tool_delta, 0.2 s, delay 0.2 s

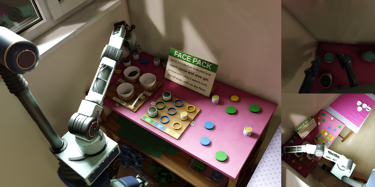R -190 1081 1456, 14 91 39, 94 -1 -33, 62. Base. Camera 1146, -10 72 69, 99 13 0

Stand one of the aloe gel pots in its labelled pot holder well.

R498501502 B500500500
